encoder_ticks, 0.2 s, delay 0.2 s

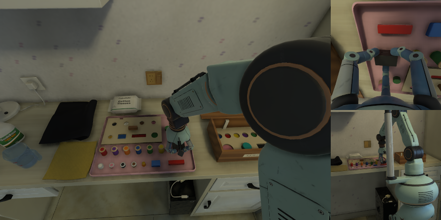R joints -20 19 112 -12 43 -31, 397 132 32, 0 -9 -100, 50 87 -8, 38, tips 0 -26 145, 20 9 145, -28 16 146. Torso joints 208. Base. Head -3 46. Camera 57 206 617, 70 -3 -72, -5 -100 0
1817,2260,3320,1908,2533,1696,38,0,-26,145,20,9,145,-28,16,146,208,0,0,2048,2016,2568

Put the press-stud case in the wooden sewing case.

1838,2182,3298,1933,2633,1643,19,0,-19,143,11,8,142,-13,7,141,208,0,0,2048,2015,2568
